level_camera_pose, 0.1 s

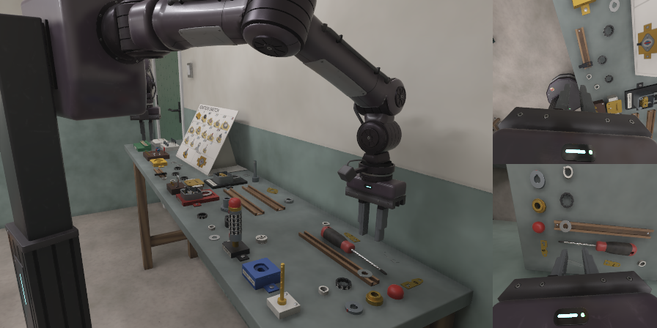R 265 328 661, 1 100 -2, -60 2 80, 27. L -398 239 1334, 0 100 0, 100 0 10, 18. Base. Camera 411, 0 26 97, 100 1 0
R566582415501600498440502580027 L401560583500600500600500510018 B500500500

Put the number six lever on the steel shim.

R576582406500600499448501586027
